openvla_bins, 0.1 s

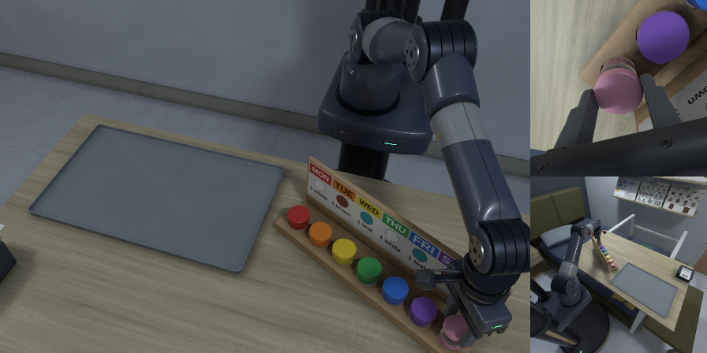R 322 248 844, 2 68 73, -22 -71 67, 45. Base. Camera 871, -1 -68 -74

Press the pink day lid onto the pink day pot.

128 128 128 128 128 128 86 128 128 128
